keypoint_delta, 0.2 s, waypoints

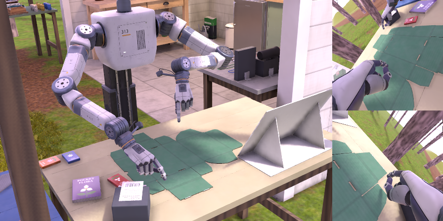R -104 830 1278, 12 99 -10, 78 -15 -61, 0, tips 33 78 95, 29 110 121, 5 40 64, -10 37 59, -22 37 55. L 31 751 1676, 1 100 8, -4 -8 100, 0, tips 33 -78 94, 29 -110 121, 6 -40 64, -10 -37 59, -22 -37 54. Base. Camera 880, -2 40 92, 100 5 0

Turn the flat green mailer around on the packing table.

R500508501500501499500501499t501499500i500500500m500500500r500500500l500500500 L489546537504500504499500505t500500501i500500500m500500500r500500500l500500500
